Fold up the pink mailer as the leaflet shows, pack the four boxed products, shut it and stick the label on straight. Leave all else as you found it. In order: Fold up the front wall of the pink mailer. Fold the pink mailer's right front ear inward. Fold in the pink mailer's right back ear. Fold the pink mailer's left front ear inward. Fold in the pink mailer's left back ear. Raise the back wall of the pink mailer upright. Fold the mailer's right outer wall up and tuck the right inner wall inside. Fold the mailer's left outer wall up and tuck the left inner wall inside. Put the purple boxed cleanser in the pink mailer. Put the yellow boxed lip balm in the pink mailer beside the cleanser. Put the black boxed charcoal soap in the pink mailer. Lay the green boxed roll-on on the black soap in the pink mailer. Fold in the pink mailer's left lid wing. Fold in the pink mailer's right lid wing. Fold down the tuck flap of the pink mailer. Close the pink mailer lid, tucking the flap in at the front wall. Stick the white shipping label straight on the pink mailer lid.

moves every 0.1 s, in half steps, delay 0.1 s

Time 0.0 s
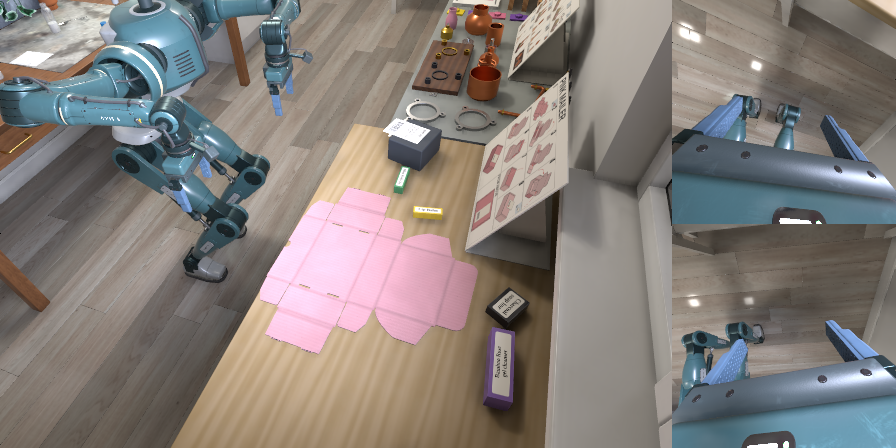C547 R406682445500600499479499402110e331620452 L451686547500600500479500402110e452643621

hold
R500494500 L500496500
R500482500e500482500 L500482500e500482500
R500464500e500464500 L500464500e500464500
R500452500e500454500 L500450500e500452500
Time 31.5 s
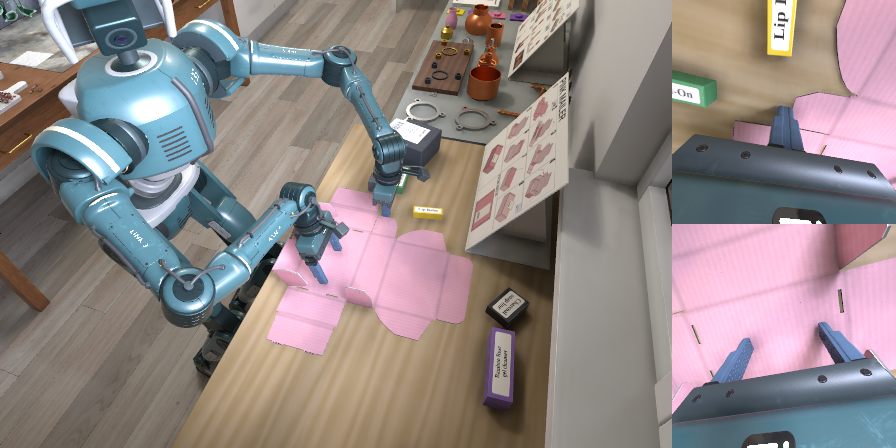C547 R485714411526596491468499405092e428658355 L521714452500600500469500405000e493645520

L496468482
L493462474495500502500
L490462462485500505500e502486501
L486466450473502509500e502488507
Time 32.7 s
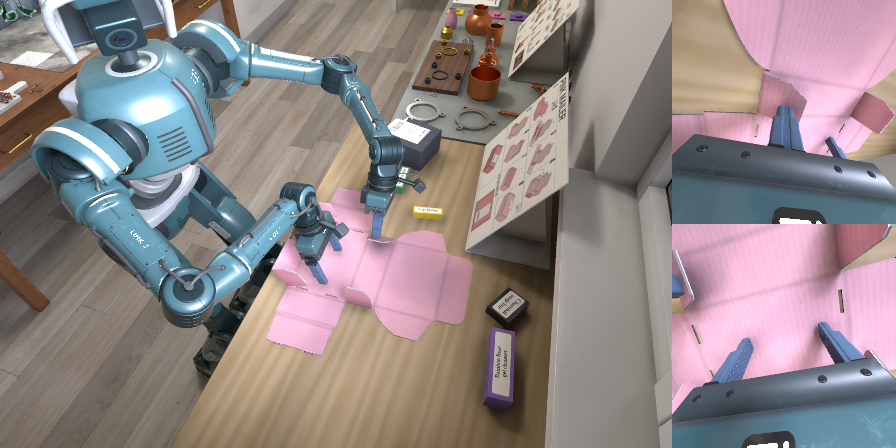C547 R485714411526596491467499405092e428658355 L513707426489594468471466411000e493649515

L499530491
hold
hold
L509472505510490502500
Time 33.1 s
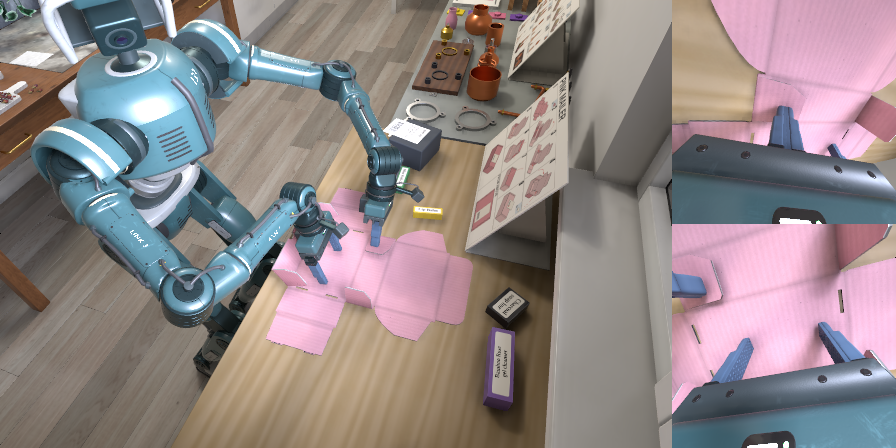C547 R485714411526596490467499405092e428658355 L512711425490594468471466411000e493651513

L515438512518478502540
L517426513522470504500
L510442512521468506500e509456480
L509458510521468506500e506462477
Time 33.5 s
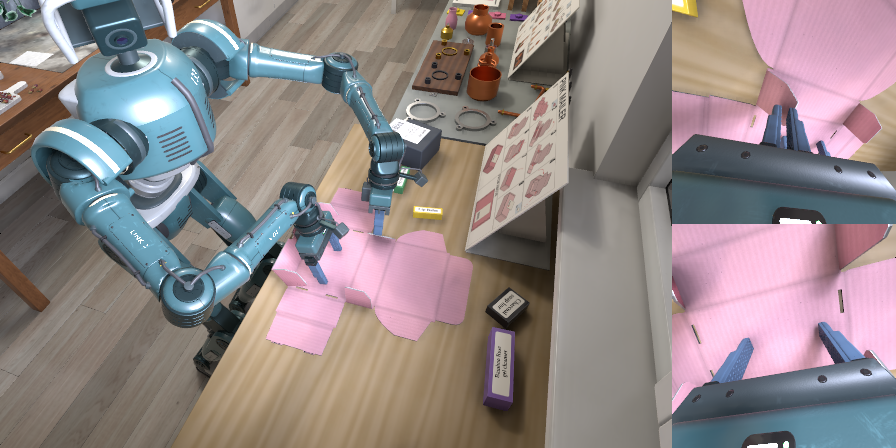C547 R485714411526596491467499405092e428658355 L514700427492597478486477404014e494645511

L507470509519466505500e504472478
L505480508516466504500e503480486
L504488508513464505500e502484488
L504492508513464505500
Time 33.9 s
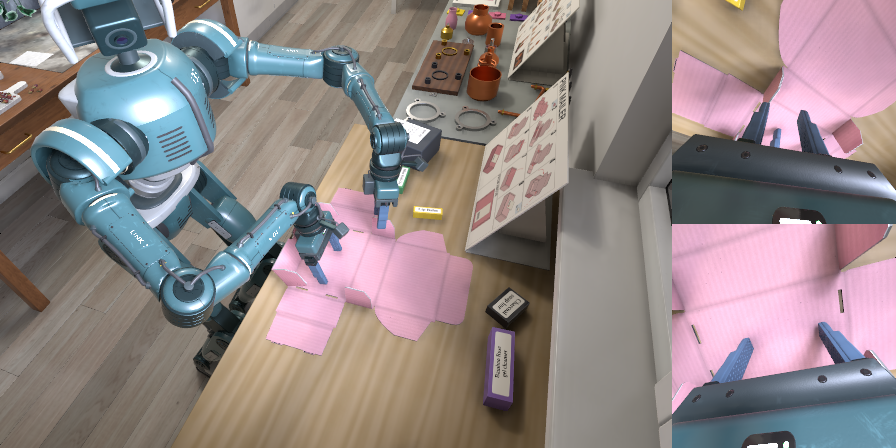C547 R485714411526596491467499405092e428658355 L515694429493599487508488401040e495639507

L504494506513464505500
L504498506511464504500
L504498506511464504540
L502498507511464504540
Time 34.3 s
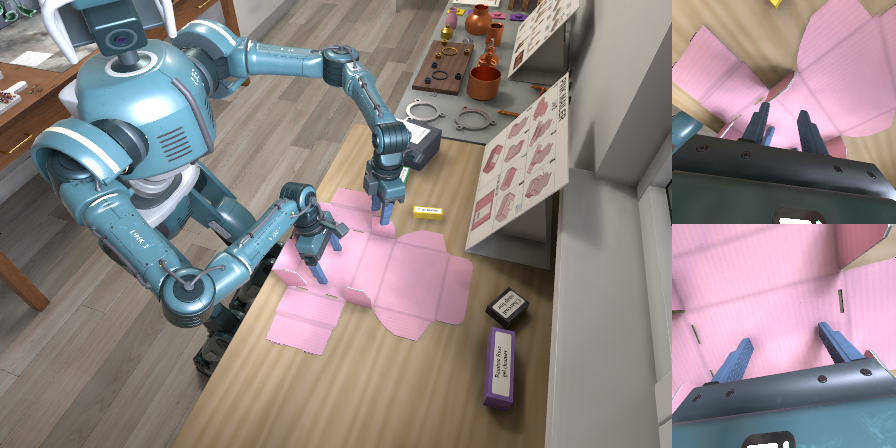C547 R485714411526596491467499405092e428658355 L515692431492600494534497406040e495637505

L502500507511464504540
L504500508511464504540
L502500505511464504540
L502500505509464503540
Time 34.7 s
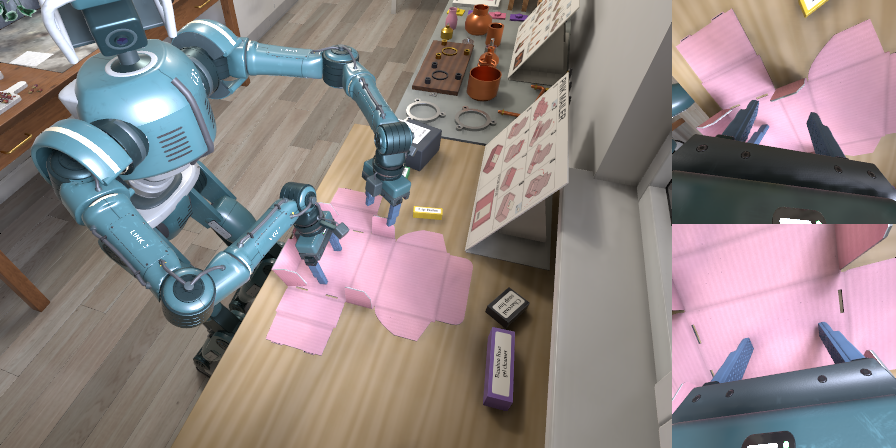C547 R485714411526596491467499405092e428658355 L515691433489599501560507420073e495636503

L502502505509464503500
L502502507509464503500
L501504504509464503500e499494496
L501506504509462503500
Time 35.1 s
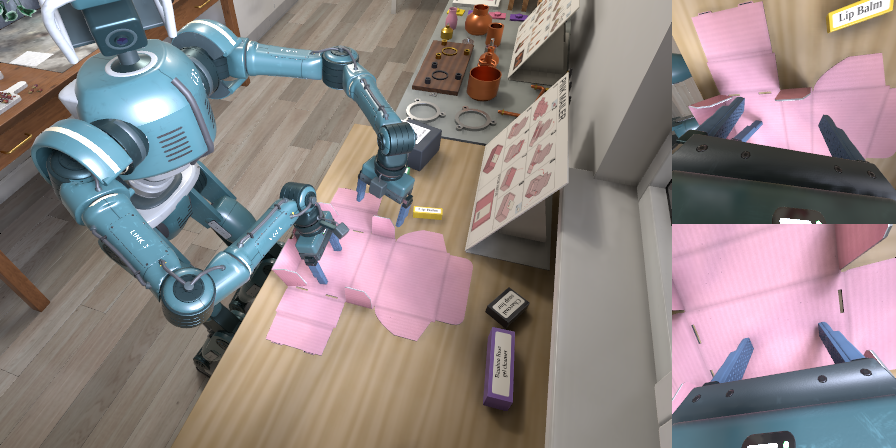C547 R485714411526596491467499405092e428658355 L515691434486599504579513440108e495636501

L501508504509462503500
L501522504508466503500
L501536504506470502500
L499558504504482501500
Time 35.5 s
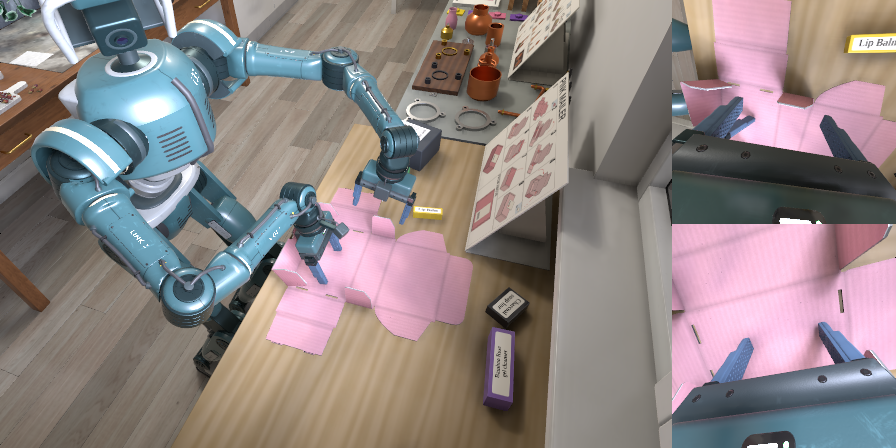C547 R485714411526596491467499405092e428658355 L514692435483598506590518460108e495636501

L497566501
L488546504
L478514507499500502500
L473484509
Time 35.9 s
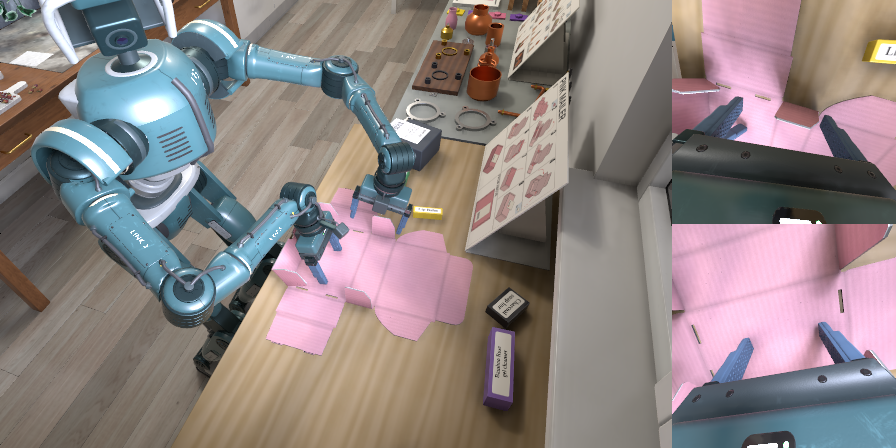C547 R485714411526596491467499405092e428658355 L512703436482598506593519468108e494642501

L469468510e505478527
L461466513
L456472516
L451482516
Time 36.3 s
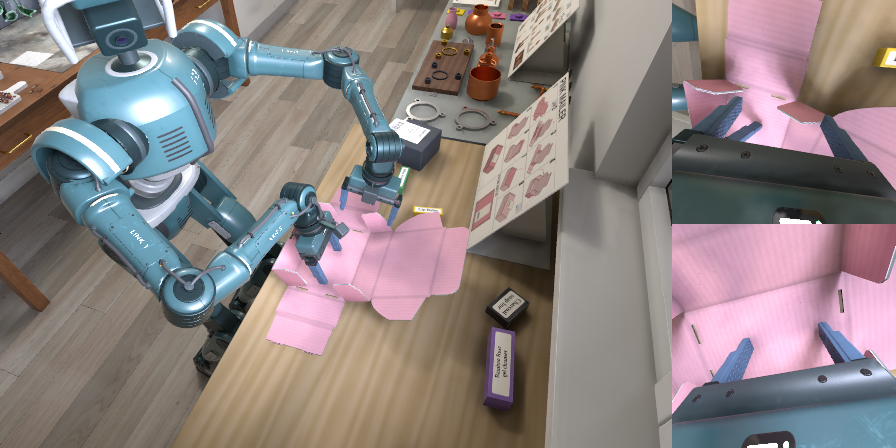C547 R485714411526596491467499405092e428658355 L506697438483598505593518469110e495639507

L447490517
L450500516
L456510516
L460514515501500503500
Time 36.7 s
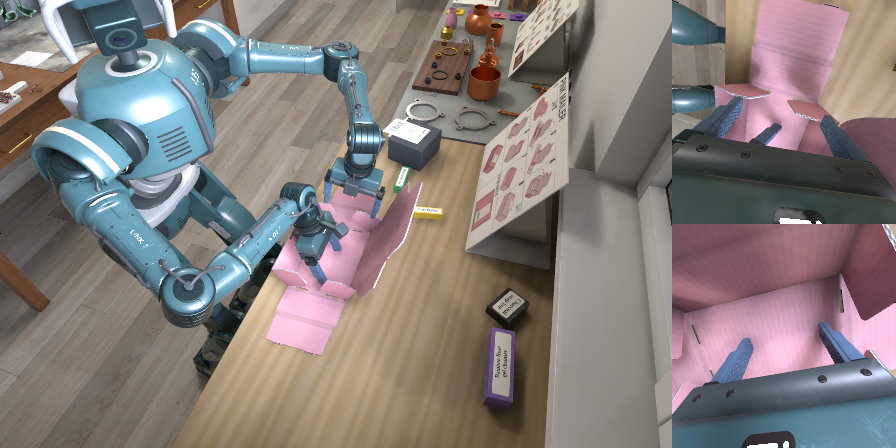C547 R485714411526596491467499405092e428658355 L497694441484599505593517468109e495638512

L463516514500500500500
L471518511499500496500
L480520508497502490486
L495522502497502490500
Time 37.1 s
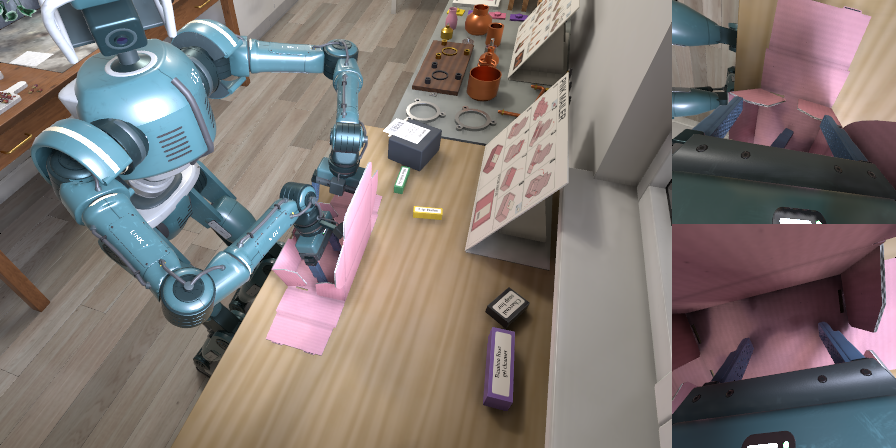C547 R485714411526596491467499405092e428658355 L490696443489599504594512468109e495639516

L504522499496500492474
L510524497498500493500
L510532497498500493479
L509536499
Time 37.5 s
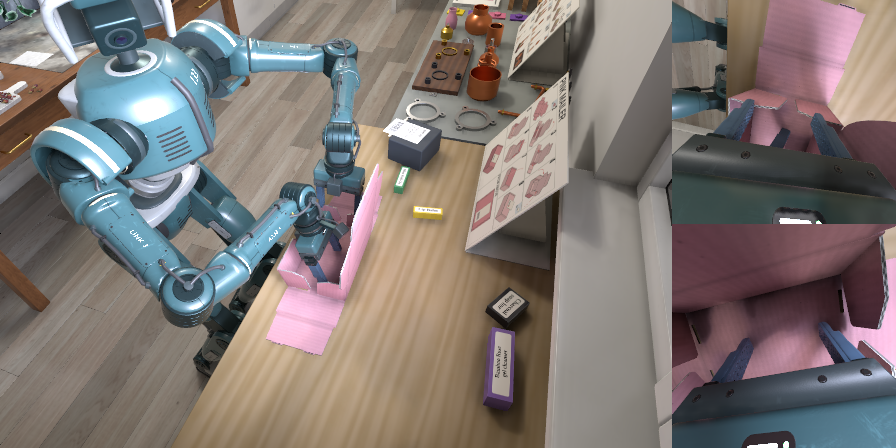C547 R485714411526596491467499405092e428658355 L491697443495600501595505468080e495639517

L507536498499502497484
L509536499501502498500
L509532499501500498500
hold
